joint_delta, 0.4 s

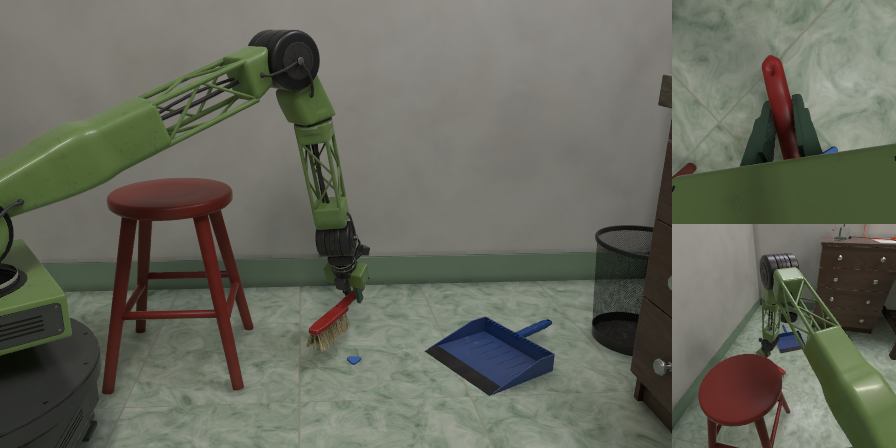R joints -2 65 102 -40 -17 -162, 953 70 105, 42 20 -88, 43 -90 0, 21. Torso joints 129. Base. Camera -14 -1145 824, 57 77 -31, 80 -60 0

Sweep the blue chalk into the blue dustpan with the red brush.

R506544470531493466479 B500500500
